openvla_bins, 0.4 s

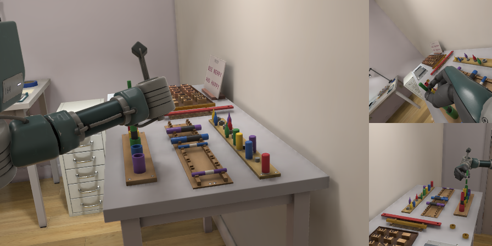R -133 -71 951, -71 10 70, 66 -26 71, 0, tips 15 37 124, 16 57 125, 7 45 63, -10 43 56, -22 42 51. Base. Camera 1177, -7 -95 -30

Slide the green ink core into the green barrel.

128 133 130 127 128 129 0 128 128 128 128 128 128 128 128 128 128 128 128 128 128 128 128 128 128
